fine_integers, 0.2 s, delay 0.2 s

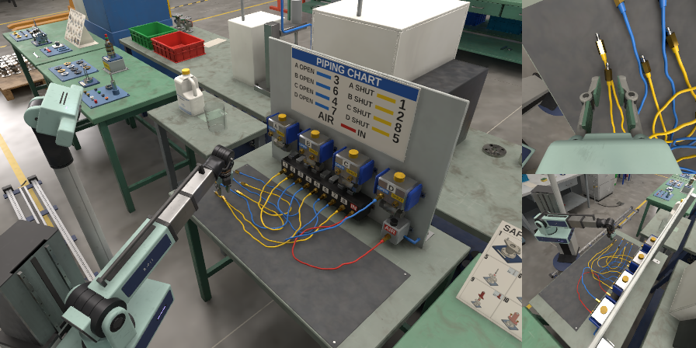R 156 703 69, -18 19 -97, 72 70 0, 28. Base. Camera 750 -449 1125, -27 75 -61, 95 31 -4
15614,70265,6851,-11286,-26718,-1528,2765,0,0,0

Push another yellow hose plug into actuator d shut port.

15603,70271,3136,-10255,-26033,-1846,2765,-10,5,0
